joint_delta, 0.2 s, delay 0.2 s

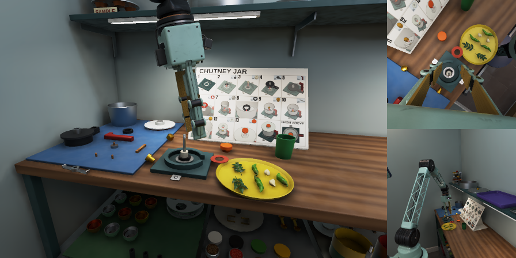R joints 15 32 103 -11 52 120, 708 -233 112, -14 -12 -98, -79 61 4, 64. Torso joints 31. Camera 416 180 266, 55 -78 -30, -81 -58 1

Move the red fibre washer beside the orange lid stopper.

R509524478496555646500
